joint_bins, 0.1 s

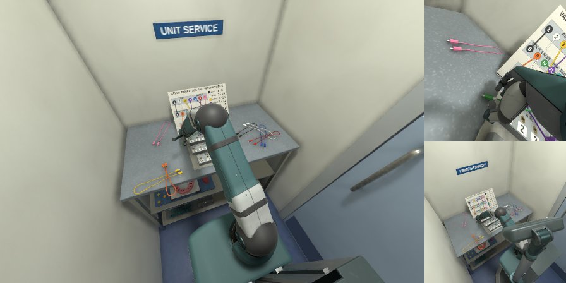R joints -9 46 92 5 7, 697 122 34, -1 7 -100, 100 7 0, 17, tips 17 25 107, 17 69 108, 6 44 75. Torso joints 639. Base. Head -19 47. Camera 15 147 740, 65 -22 -73, -32 -95 0

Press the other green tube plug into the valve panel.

129 134 122 129 118 35 128 129 127 128 126 127 128 128 127 128 128 128 128 128 128
